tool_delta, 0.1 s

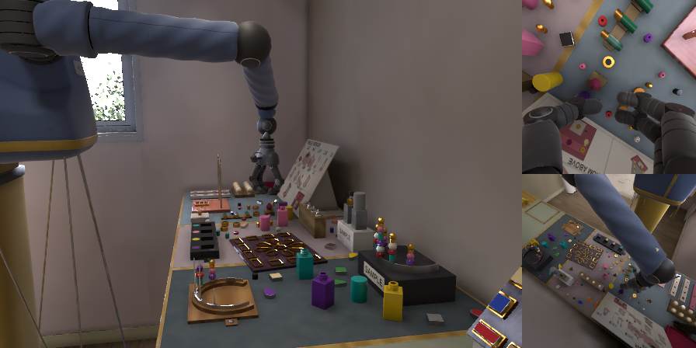R 21 314 1550, 0 100 -1, -68 0 73, 20, tips 0 -22 159, 15 21 160, -15 20 160. Camera 393, 0 15 99, 100 1 0

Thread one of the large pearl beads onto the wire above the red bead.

R454530500500499508501t500499500i500500500m500500500
